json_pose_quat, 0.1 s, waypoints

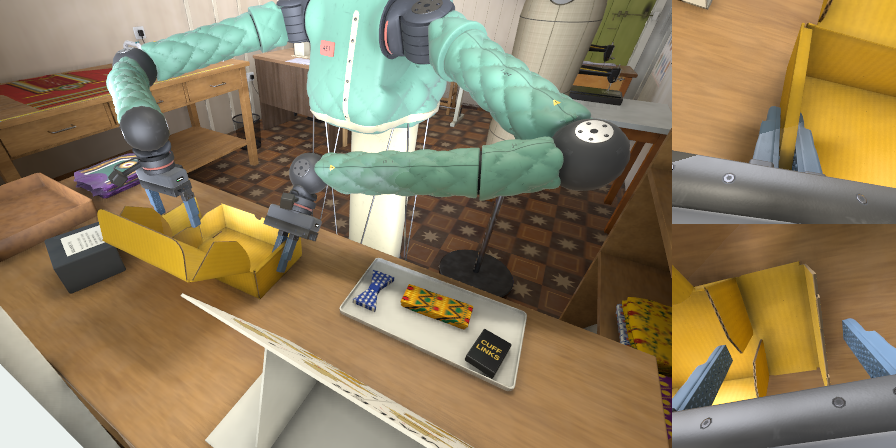R 755 9 928, -1 5 -100, 21 -98 -5, 110. L 687 281 885, 65 13 -75, 20 -98 0, 9. Base. Camera 1024 727 1390, -62 -52 -59, -65 76 0
{"right": {"position": [0.755, 0.009, 0.928], "rotation": [0.026, -0.994, -0.106, 0.003], "gripper": 0.110}, "left": {"position": [0.687, 0.281, 0.885], "rotation": [0.034, -0.930, -0.097, -0.354], "gripper": 0.009}, "base": [0.000, 0.000, 0.000]}

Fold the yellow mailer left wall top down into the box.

{"right": {"position": [0.754, 0.013, 0.885], "rotation": [0.026, -0.994, -0.107, 0.003]}, "left": {"position": [0.688, 0.282, 0.876], "rotation": [0.038, -0.923, -0.094, -0.372], "gripper": 0.000}}
